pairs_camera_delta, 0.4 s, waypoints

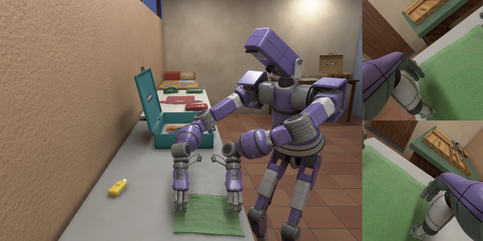R 12 345 1085, 2 97 22, -7 22 -97, 65, tips 15 7 124, 21 87 125, 4 88 125, -13 88 122. L 204 344 1069, 3 97 22, 7 -22 97, 65, tips 15 -7 124, 21 -86 125, 4 -87 125, -13 -88 122. Base. Camera 683, -2 -96 -28

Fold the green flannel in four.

R: position x=-3 y=+29 z=+9 rotation rx=+0.4 ry=+0.8 rz=+0.3 grip=+1 thumb thumb_x=+0 thumb_y=-1 thumb_z=+0 index index_x=+0 index_y=+0 index_z=+0 middle middle_x=+0 middle_y=+0 middle_z=+0 ring ring_x=+0 ring_y=+0 ring_z=+0 | L: position x=-2 y=+30 z=+9 rotation rx=+0.3 ry=+0.3 rz=+0.4 grip=+1 thumb thumb_x=+0 thumb_y=+0 thumb_z=+0 index index_x=+0 index_y=+0 index_z=+0 ring ring_x=+0 ring_y=+1 ring_z=+0 | base forward=+0 left=+0 turn_left=+0.0
